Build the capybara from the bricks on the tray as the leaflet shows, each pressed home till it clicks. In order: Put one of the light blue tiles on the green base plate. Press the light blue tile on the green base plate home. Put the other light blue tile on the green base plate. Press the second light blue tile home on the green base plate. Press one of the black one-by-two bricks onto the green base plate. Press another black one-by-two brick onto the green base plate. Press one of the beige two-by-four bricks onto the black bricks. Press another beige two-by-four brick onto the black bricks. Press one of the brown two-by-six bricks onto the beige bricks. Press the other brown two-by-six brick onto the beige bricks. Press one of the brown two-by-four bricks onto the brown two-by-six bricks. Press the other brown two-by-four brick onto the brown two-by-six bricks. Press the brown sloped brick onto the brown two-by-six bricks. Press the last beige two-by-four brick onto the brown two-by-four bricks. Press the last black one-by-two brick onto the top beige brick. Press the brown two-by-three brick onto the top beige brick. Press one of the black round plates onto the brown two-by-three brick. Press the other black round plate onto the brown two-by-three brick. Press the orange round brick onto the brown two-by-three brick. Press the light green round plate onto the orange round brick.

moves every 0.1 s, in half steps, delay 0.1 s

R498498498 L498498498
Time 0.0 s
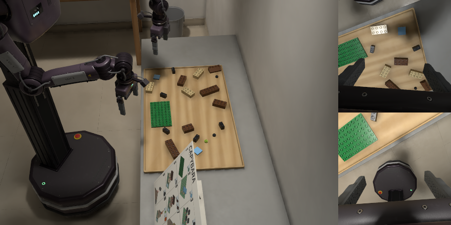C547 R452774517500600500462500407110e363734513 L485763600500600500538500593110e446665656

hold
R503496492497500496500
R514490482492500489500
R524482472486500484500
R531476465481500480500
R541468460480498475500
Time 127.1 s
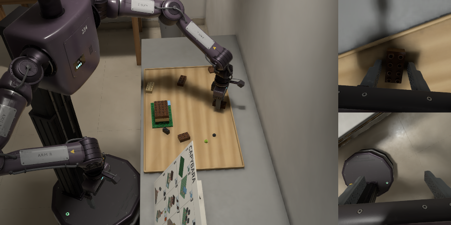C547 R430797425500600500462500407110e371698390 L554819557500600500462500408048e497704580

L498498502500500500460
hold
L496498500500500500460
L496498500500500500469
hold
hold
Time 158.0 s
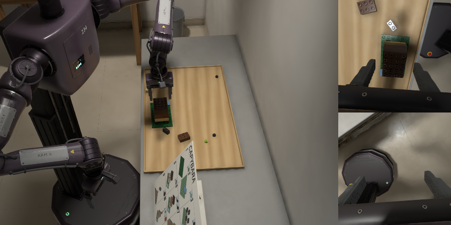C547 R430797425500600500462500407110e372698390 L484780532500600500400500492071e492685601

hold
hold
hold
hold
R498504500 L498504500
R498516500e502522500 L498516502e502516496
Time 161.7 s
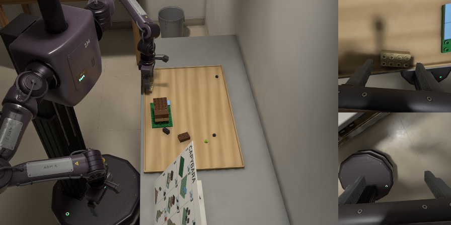C547 R430812425500600500462500407110e372713390 L469810589500600500482500402080e434702643

L500514500e524490499
L500528500e538488495
L498532500500498500500e536496495
L498530500e532500493
L498522500e522502495
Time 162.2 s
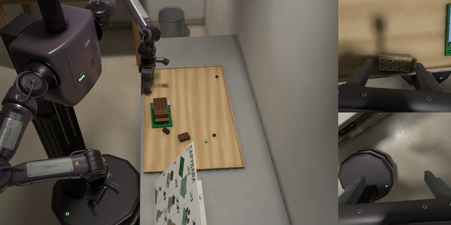C547 R430812425500600500462500407110e372713390 L469816589500600500483500401080e441701641

L498512498e518500495
Le512498498
hold
L498500500
L500500502500500500460
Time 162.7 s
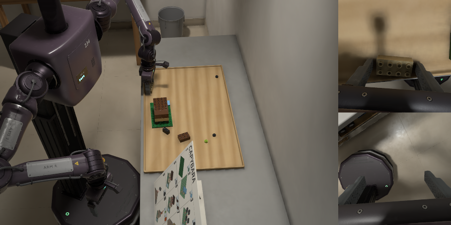C547 R430812425500600500462500407110e372713390 L469819589500600500483500401080e444701641

L498500502500500500460
L498498500500500500460
hold
hold
L498500500498500500460
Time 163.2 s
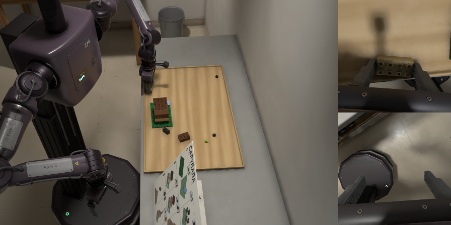C547 R430812425500600500462500407110e372713390 L469818589500600501483500401063e444701641

L498500500498500500490
L498500500500500500490
L498500500500500500490
hold
hold
hold
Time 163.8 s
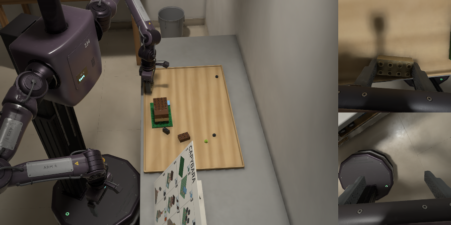C547 R430812425500600500462500407110e372713390 L469818589500600500483500401063e443701641

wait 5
L498502498
hold
hold
L502480494
L503458484
L511440464500498500500
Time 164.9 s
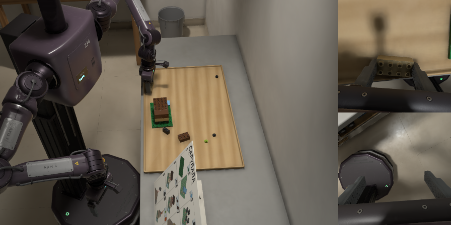C547 R430812425500600500462500407110e372713390 L470815588500600500483500401063e442700641

L518432443502494500500
L525434427502488500500
L529440417500484500500
L529448413500484500500
L529456411500484500500
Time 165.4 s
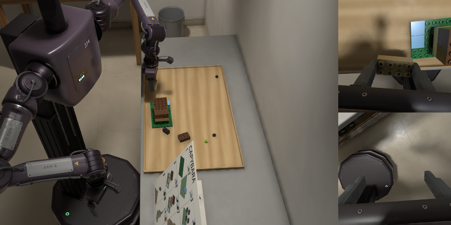C547 R430812425500600500462500407110e372713390 L476798569500600500493500400063e461703634

L527466415500482500500e601498430
L525478421500482500500e587494431
L518496441500488500500e562500442
L509508464500492500500e539502461
L503508484
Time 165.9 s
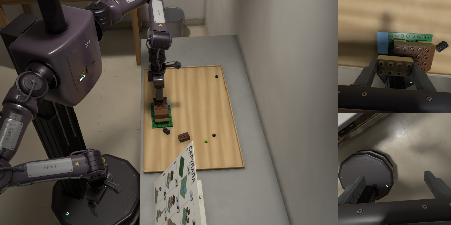C547 R430812424500600500462500407110e372713390 L483793548500600501506501400063e481703617

L500502498498498500500
hold
hold
hold
hold
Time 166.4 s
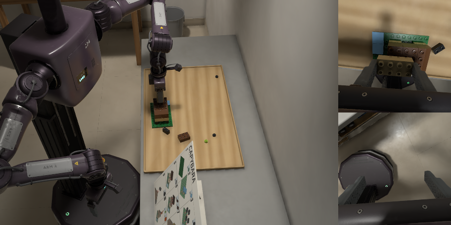C547 R430812425500600500462500407110e372713390 L483793547500600500508500400063e481703617

L498508500
L496514500
L496514502
L498510502
L498506502
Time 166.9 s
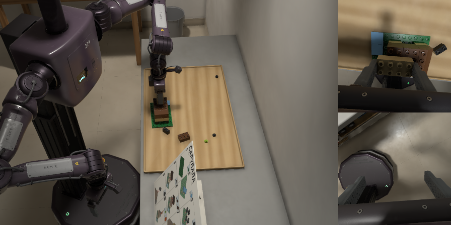C547 R430812425500600500462500407110e372713390 L483796547500600500508500400063e482704617

L496504504
L496502502
L496502500
L496502498500498500500
L498502498
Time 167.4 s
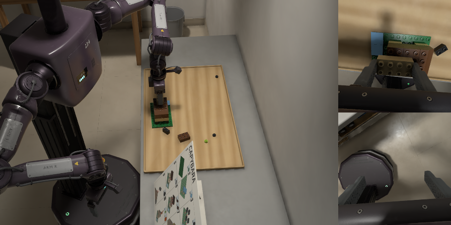C547 R430812425500600500462500407110e372713390 L483797547500600500509500400063e482704616

L500502500
L502502502
L500502502
L498502502
L498508502
L498512502
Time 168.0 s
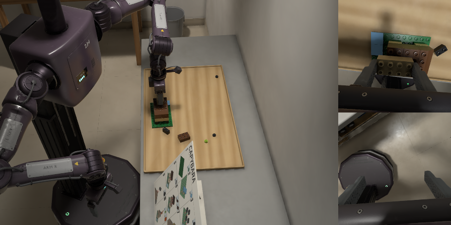C547 R430812425500600500462500407110e372713390 L483797547500600500509500400063e482704617

L498518502
L498520502
L498522502
L498518502
L498510502
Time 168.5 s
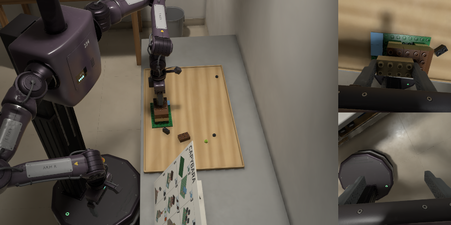C547 R430812425500600500462500407110e372713390 L483797547501600500509500400063e482705616

L498504502
L498502502
hold
hold
L498498502
L498494502
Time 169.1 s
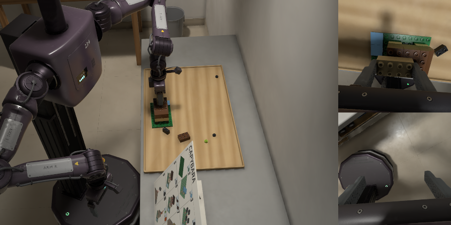C547 R430812425500600500462500407110e372713390 L483797547500600500509500400063e482705617

L498484500
L498478500
L498484502
hold
hold
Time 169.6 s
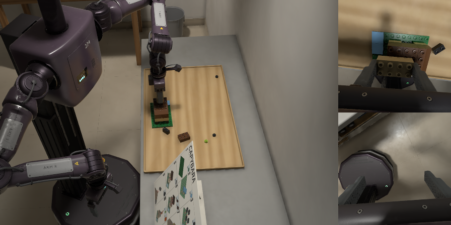C547 R430812425500600500462500407110e372713390 L483794547500600500509500400063e481704617

hold
L498508500
L498516500
L498516502
L498514502
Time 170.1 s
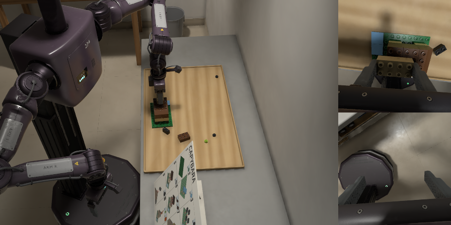C547 R430812425500600500462500407110e372713390 L483797547500600500509500400063e482705617

hold
L498500502
hold
L496500500
L496500498
L498500496
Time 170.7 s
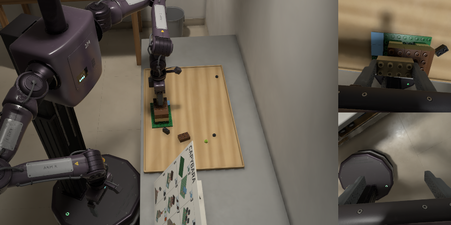C547 R430812425500600500462500407110e372713390 L483797547500600500509500400063e482705617

L502500498
L504500500
L502500504
L500500506
L496500504
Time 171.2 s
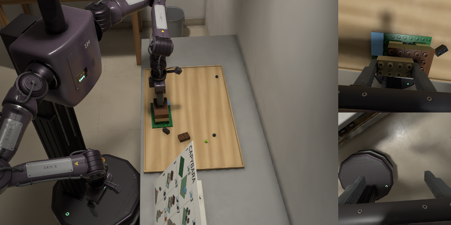C547 R430812425500600500462500407110e372713390 L483797547500600500509500400063e481705617

L492500502
L494500498
L496500494
L500500496
L504500500
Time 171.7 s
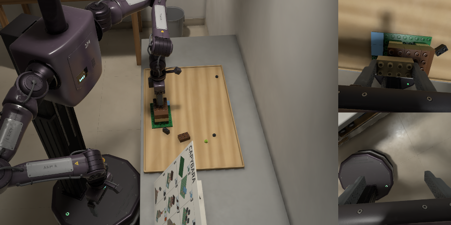C547 R430812425500600500462500407110e372713390 L483797547500600500509500400063e482705616

L506500504
L504500508
L498502508
L490502506
L490500500
